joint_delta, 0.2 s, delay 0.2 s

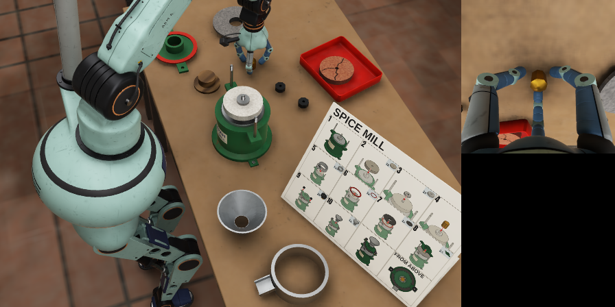R joints -28 42 102 -8 30 -25, 420 245 19, 0 0 -100, 50 86 0, 46, tips 0 -31 147, 26 15 147, -27 16 146. Torso joints 269. Base. Camera -63 -894 1275, 20 54 -82, 94 -34 0

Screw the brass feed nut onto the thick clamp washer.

R501500500500499500476t500513500i489494500m510494500 B500500500
